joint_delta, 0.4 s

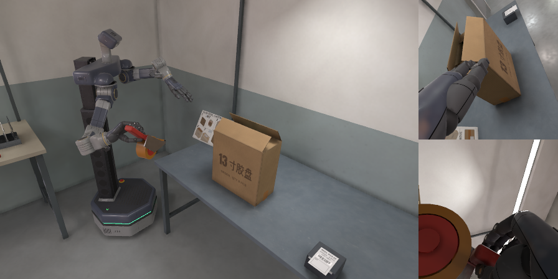R joints 89 64 -24 43 127 -83 -125, 402 -702 473, 96 -22 -17, 27 67 69, 16, tips 15 29 124, 21 61 125, 5 61 124, -12 60 122, -27 59 109. L joints -26 104 -73 49 62 -83 43, 498 -248 475, 3 -2 -100, -87 50 -3, 30, tips 55 -103 75, 27 -143 96, 4 -153 102, -18 -144 98, -40 -123 86. Torso joints 583. Base. Camera 697 -1720 996, 0 89 -46, 100 1 2

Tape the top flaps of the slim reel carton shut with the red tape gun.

R500498500506501503504485t504531488i499487495m499494498r501494498l501499499 L505499501505501500501499t501500500m500500500r500500500l500500500 B489414559
